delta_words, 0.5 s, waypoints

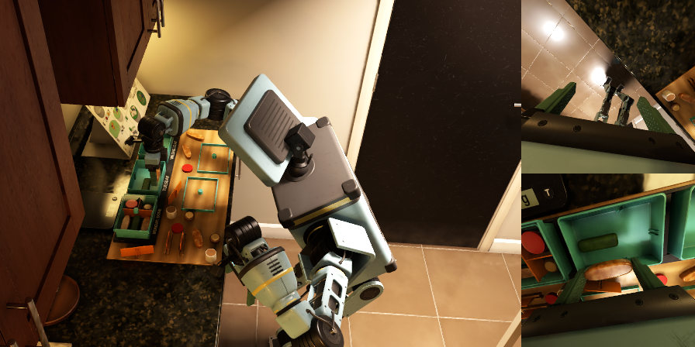R -294 1365 1466, 0 100 -1, 1 1 100, 80. L 17 1238 906, 0 100 0, -50 0 86, 110. Base. Camera 1446, 4 67 74, 100 -6 0

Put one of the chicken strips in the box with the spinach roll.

R left 4 down 9 away 1 cw 2 close 1 L right 0 B500500500
